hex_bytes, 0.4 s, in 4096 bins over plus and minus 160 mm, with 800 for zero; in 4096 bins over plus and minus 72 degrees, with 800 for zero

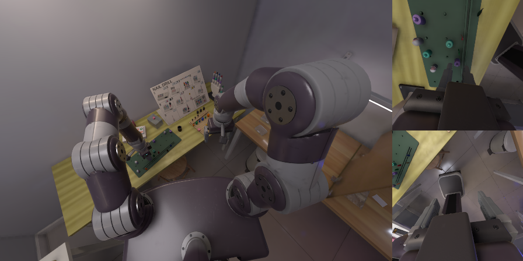R 97 558 322, 0 100 0, 99 0 14, 94. L -300 826 343, 0 100 0, 62 0 -79, 26. Base. Camera 1673, 0 84 54, 100 0 0

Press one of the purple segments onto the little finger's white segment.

8008008008008008000007EF7F095F800800800B8A800800800
